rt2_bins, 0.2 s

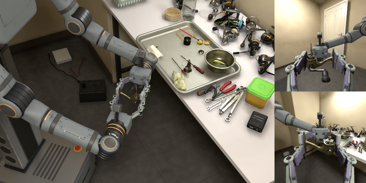R 508 9 147, 0 100 0, 100 0 -2, 80. L 506 9 173, 0 -98 18, -100 0 1, 77. Camera 792 -751 1037, -22 65 -73, 95 31 -1

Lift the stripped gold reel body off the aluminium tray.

0 128 128 128 128 128 128 77 128 128 128 127 127 127 24
